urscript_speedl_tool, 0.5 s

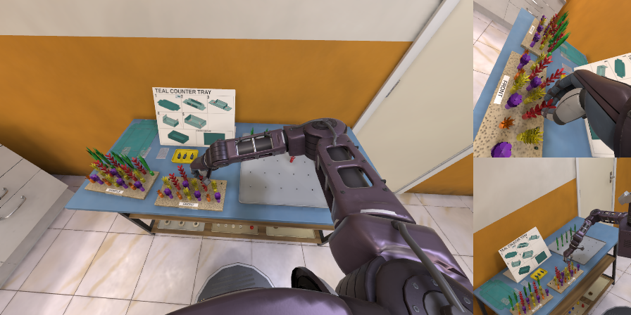R -135 514 333, 0 100 0, -88 0 48, 11, tips 13 28 104, 20 51 105, 5 51 105, -9 35 47, -18 35 42. Base. Head -12 50. Camera 646, 0 77 64, 100 0 0

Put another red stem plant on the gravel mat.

speedl(in_tool([-0.002, 0.000, 0.008, 0.00, 0.00, 0.00]), a=5)
rq_move(254)
set_thumb([0.000, -0.018, 0.006])
set_index([0.002, 0.010, 0.003])
set_middle([0.001, 0.009, 0.005])
set_ring([0.000, 0.000, 0.000])
set_little([0.000, 0.000, 0.000])
set_base([0.000, 0.000, 0.000])
set_head([0.00, 0.00])
